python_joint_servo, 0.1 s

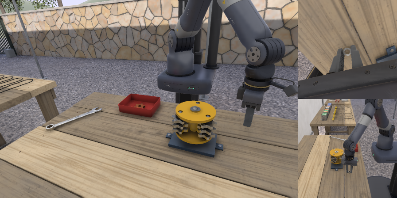R joints -43 47 86 0 47 -36, 405 322 870, 0 0 -100, 98 -20 0, 18. Torso joints 519. Base. Camera 947 231 1210, -80 -39 -46, -41 91 -7
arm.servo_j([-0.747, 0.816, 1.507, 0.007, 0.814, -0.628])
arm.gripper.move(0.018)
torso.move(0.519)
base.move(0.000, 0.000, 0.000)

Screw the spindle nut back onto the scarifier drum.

arm.servo_j([-0.722, 0.744, 1.502, 0.007, 0.895, -0.929])
arm.gripper.move(0.009)
